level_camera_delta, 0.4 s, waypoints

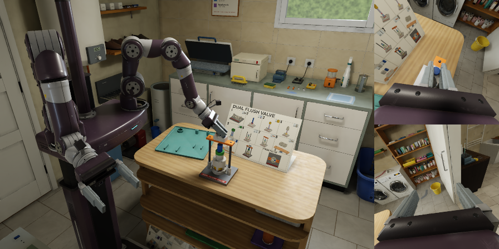R -180 469 537, 73 31 -61, -66 10 -74, 94. L 174 656 1190, 70 69 -20, -28 0 -96, 18. Base. Camera 1746, -1 45 89, 100 1 0

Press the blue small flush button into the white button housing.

R500500500 L501509500500500500482 B500500500
